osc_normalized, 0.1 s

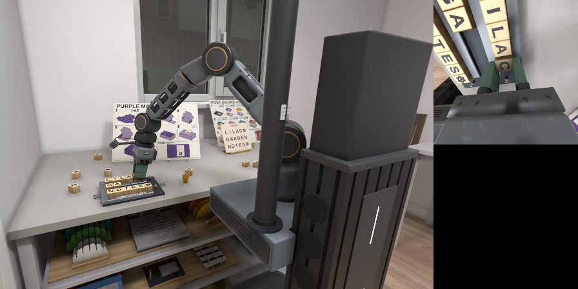R 401 375 783, -1 21 -98, 100 0 -1, 28. Base. Camera -454 525 1119, 85 -47 -26, -48 -88 3

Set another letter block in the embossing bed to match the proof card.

[0.000, 0.000, -0.017, 0.000, 0.000, 0.000, 0.51, 0.000, 0.000, 0.000]
